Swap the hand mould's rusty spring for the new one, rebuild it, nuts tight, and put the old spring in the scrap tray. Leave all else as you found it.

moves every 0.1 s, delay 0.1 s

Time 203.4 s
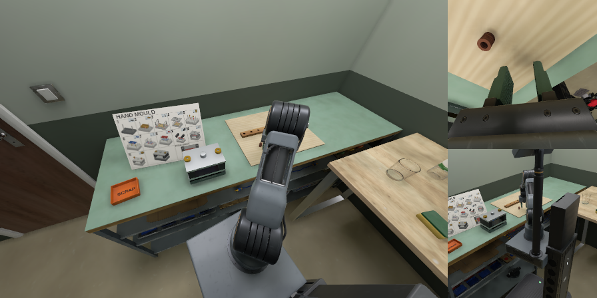C548 R560659396500600500594500467034e538561330 E472548

R499487500
R499477499
R499468498500500500506
R499466495
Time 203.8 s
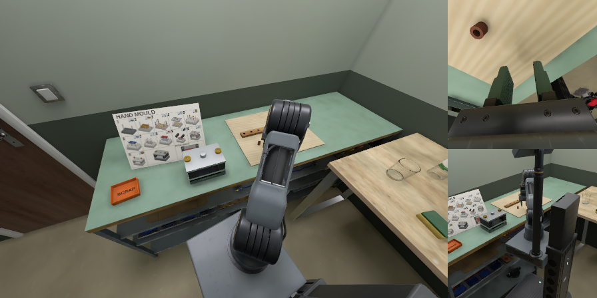C548 R560654396500600500594500467034e537558328 E472548

R498470493
R497481493
R498492495
R499498498
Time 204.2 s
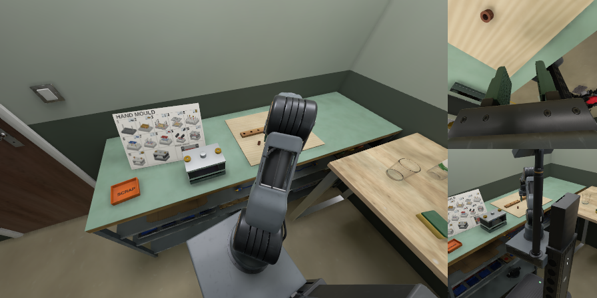C548 R559641393500600500594500467040e535552322 E472548

hold
hold
R499496501
R498493504
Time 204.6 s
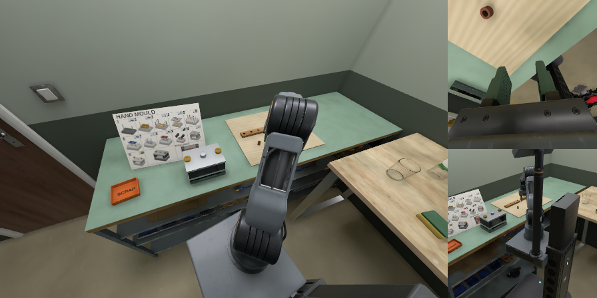C548 R558640393500600500594500467040e534552321 E472548

R493497512
R489505521
R485516528
R484525530
